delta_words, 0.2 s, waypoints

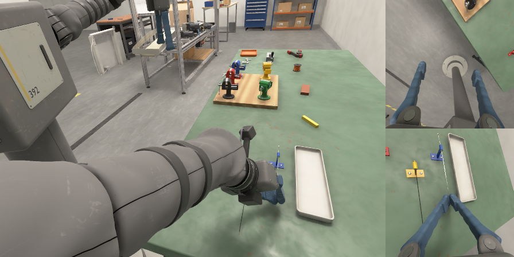R 167 414 317, 60 75 27, 79 -51 -32, 0. L -120 168 861, 0 100 -1, 37 -1 -93, 124. Camera 449, -4 55 83, 100 7 0

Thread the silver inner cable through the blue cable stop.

R left 8 down 3 near 29 tipaway 2 tipright 1 L near 1 tipaway 0
